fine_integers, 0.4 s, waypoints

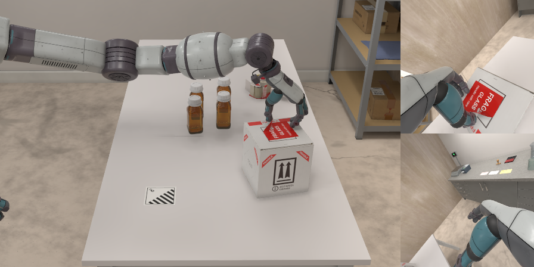R 767 -61 511, 1 85 -53, 93 -20 -30, 119, tips 21 -14 152, 30 130 154, 6 130 155. L 681 934 219, -23 6 -97, -79 -60 15, 56, tips 22 -20 154, 30 -95 154, 5 -96 154. Camera 1593 -357 1051, -61 62 -49, 71 70 0
76742,-6069,51121,-18350,-12473,-6955,11900,2133,-1359,15191,2993,12957,15361,576,13024,15452,68092,93433,21856,27400,-13834,-3543,5576,2156,-1951,15400,3023,-9544,15432,528,-9590,15441

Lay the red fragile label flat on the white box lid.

76736,-6112,51158,-18345,-12472,-6949,11900,2124,-1353,15192,2996,12954,15362,572,13023,15453,68055,93459,21656,26653,-13610,-3977,5630,2167,-1953,15321,3019,-9558,15431,532,-9598,15436
